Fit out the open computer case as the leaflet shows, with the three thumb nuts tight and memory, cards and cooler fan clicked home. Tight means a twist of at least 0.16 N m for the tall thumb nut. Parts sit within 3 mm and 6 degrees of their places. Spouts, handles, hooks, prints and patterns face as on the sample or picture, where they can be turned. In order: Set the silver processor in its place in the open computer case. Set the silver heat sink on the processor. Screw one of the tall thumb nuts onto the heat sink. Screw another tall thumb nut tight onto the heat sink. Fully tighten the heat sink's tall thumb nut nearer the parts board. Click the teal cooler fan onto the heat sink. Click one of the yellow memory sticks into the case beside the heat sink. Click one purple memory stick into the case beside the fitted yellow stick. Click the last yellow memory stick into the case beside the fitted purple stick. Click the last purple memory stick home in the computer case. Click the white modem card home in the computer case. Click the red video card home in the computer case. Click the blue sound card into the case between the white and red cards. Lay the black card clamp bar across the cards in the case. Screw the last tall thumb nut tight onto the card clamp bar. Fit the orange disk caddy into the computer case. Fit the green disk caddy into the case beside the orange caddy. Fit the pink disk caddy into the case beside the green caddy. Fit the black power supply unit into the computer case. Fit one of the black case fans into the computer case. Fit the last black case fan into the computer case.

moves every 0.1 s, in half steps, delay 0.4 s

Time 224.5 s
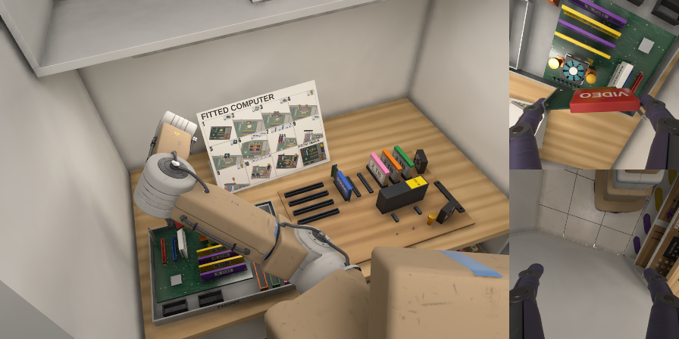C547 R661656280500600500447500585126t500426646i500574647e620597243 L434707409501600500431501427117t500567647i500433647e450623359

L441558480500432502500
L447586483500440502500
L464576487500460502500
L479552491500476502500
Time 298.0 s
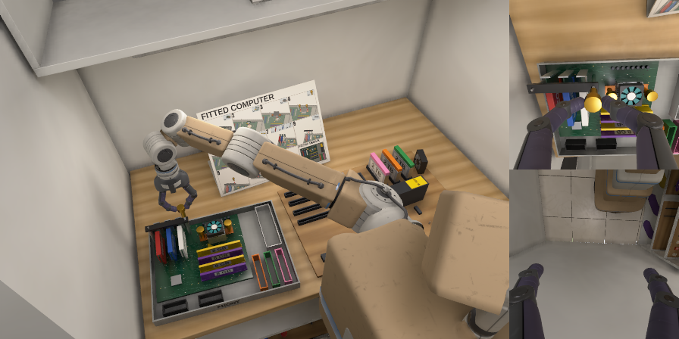C547 R676656268500600500471500596126t500426646i500574647e628597243 L428713417499600499597501523018t500516646i500481646e484645399

L501502497
L501502497
Lt500492497i500515494
hold
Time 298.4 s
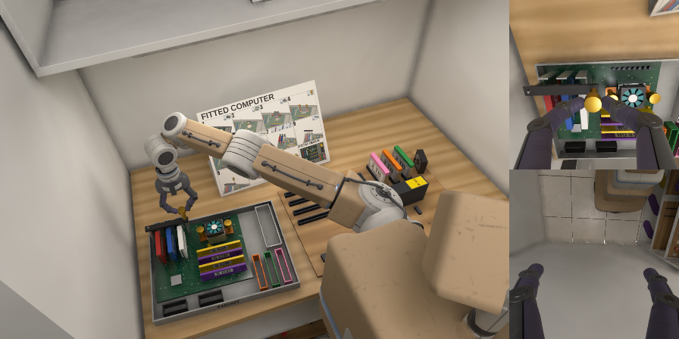C547 R676656268500600500471500596126t500426646i500574647e628597243 L428716417499600498597501523018t500516646i500481646e484646399

hold
L501498497502544499500
L500498496502590499500
L500498496502608499500
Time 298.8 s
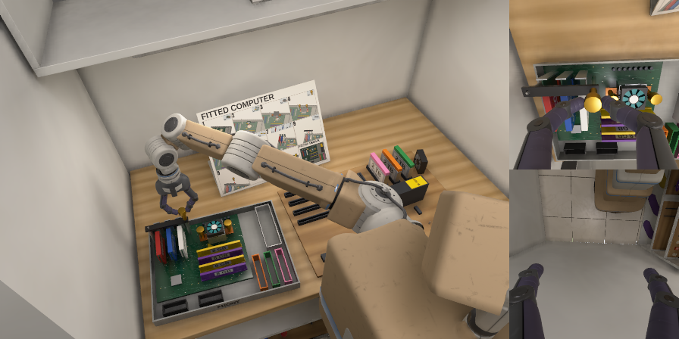C547 R676656268500600500471500596126t500426646i500574647e628597243 L428716417499600499597501523018t500516646i500481646e484647399

L500498496501606497500
L501498497501608497500
L501498497500608500500e500486489
L501498497500606500500e498498496
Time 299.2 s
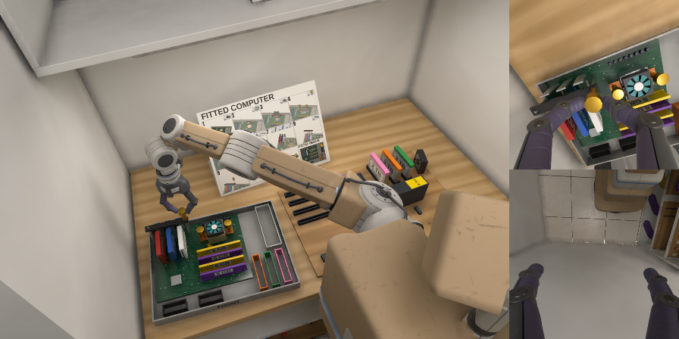C547 R676656268500600500471500596126t500426646i500574647e628597243 L428716417499600500596501471018t500517646i500482646e483642395

L499498498502604499500e499500498
L499498498502606499500e500500500
L499498498500608500500e501500502
L499498498500606500500e501500502
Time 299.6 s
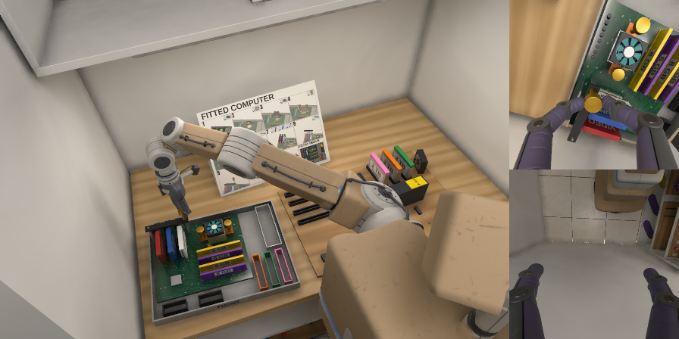C547 R676656268500600500471500596126t500426646i500574647e628597244 L428716417500600500545500411018t500517646i500482646e483639393

L499498498500608500500e501500502
L499498498501606502500e500500500
L500498500501608502500
L500498500500608500500e501498502
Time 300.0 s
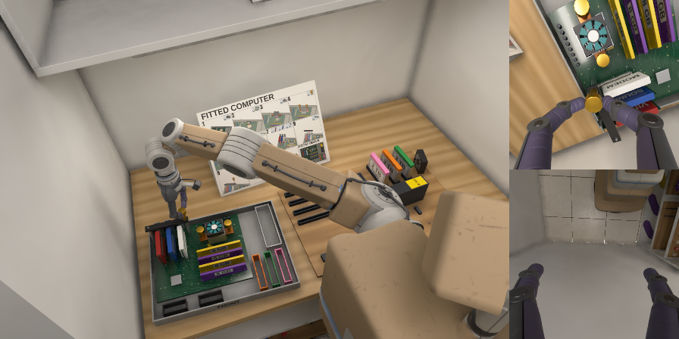C547 R676656268500600500471500596126t500426646i500574647e628597244 L428716417501600500466500406018t500517646i500482646e483639393

L500498500500608500500e500504504
L500498500500608500500e501502502
L500498500500608500500
L500498500500608500500e500498500
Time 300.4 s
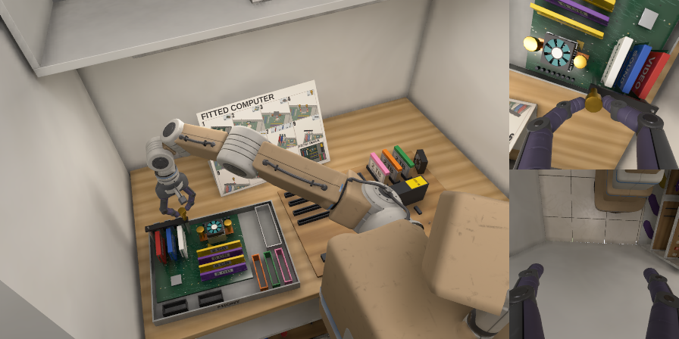C547 R676656268500600500471500596126t500426646i500574647e628597244 L428716417500600500409500459018t500517646i500482645e483638393

R501498497 L502498499500606500500e498504501
L503498501500608500500
L503498501500606500500e501496497
L502498499500608500500e500502500
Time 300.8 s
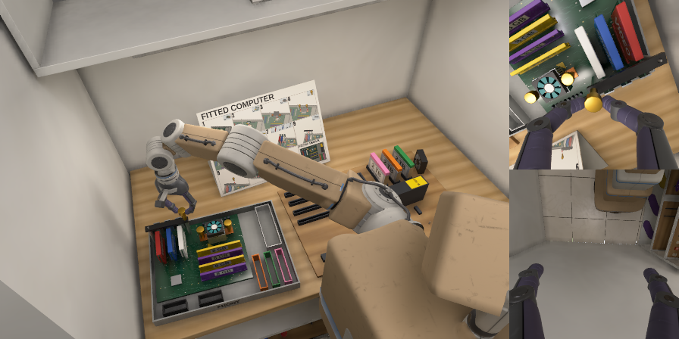C547 R676656268500600500471500596126t500426646i500574647e628597244 L428716417500600499408500538018t500517646i500482645e483637393

L503498501500608500500
L503498501500608500500e501494497
L504498498500610500500
L504498498500608500500e499496498
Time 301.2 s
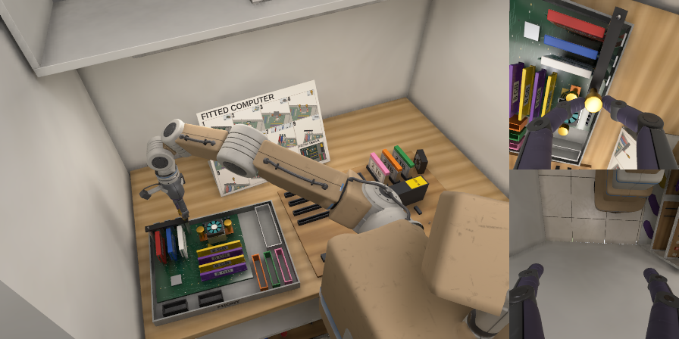C547 R676656268500600500471500596126t500426646i500574647e628597244 L428717417499600499463500593018t500517646i500482645e483637393

L504498498499608498500
L501498497501606497500e500502500
L503498497502602499500e497506499
L501498497500562500500
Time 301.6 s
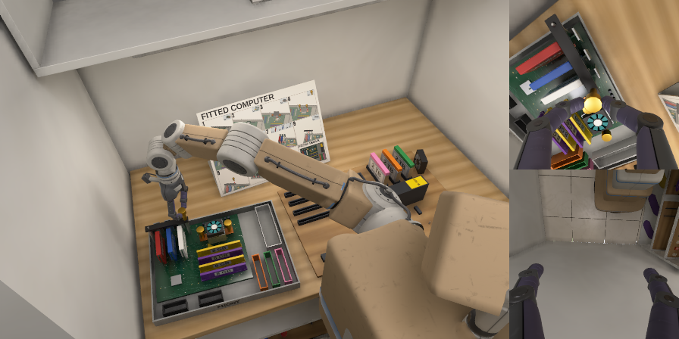C547 R676656268500600500471500596126t500426646i500574647e628597244 L428717417499600500543501590018t500516646i500481646e484635392

L501498497500524500500
hold
hold
Lt500494498i500511496
